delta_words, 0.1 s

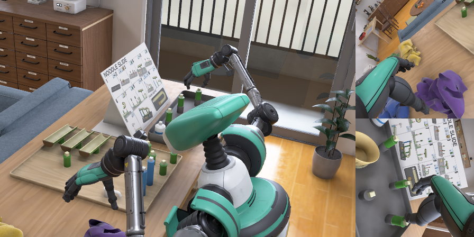R 152 843 1897, -13 92 38, -96 -3 -27, 54, tips 15 12 124, 24 81 125, 7 81 125, -10 39 64, -21 39 59. L -151 769 962, 0 100 0, 94 0 -33, 96, tips 15 12 123, 21 -106 124, 4 -106 125, -13 -107 122, -28 -104 102. Base. Camera 975, 4 47 88, 100 -9 0

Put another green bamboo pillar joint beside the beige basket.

R left 19 down 5 near 49 tipnear 2 ccw 9 tipright 1 open 1t500499500i500500500m500500500r500500502l500500500 L right 0 B500500500
